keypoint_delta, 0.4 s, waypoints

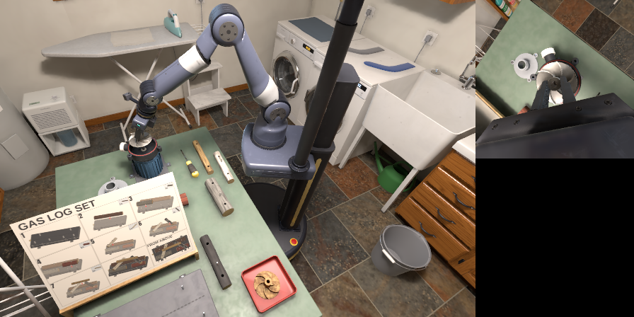R -370 708 772, -42 91 6, 14 0 99, 24. Base. Camera 1724, 3 74 68, 100 -5 0

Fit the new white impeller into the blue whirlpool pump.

R501514500502500523496500479 B500500500
